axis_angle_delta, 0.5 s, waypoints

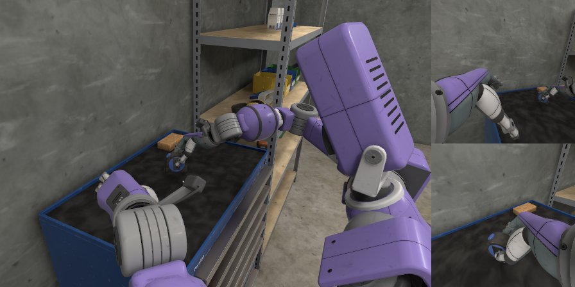R 647 -149 1031, 43 46 -77, 72 -69 -1, 27, tips 16 25 124, 21 67 126, 4 66 125, -12 65 122. L 493 205 1171, 22 -70 -68, -93 5 -35, 96, tips 15 12 123, 21 -106 124, 4 -106 125, -13 -107 122. Camera 191 549 1497, 37 -82 -44, -90 -43 3

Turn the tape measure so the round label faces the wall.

right position: 0.0 0.0 -0.4; rotation: 0.01 -0.01 1.00 21.1; gripper: 1.2; thumb: 0.1 2.3 -0.7; index: 0.0 -1.4 -0.4; middle: 0.1 -0.7 -0.2; ring: 0.0 -0.3 0.0
left position: 0.0 0.0 0.0
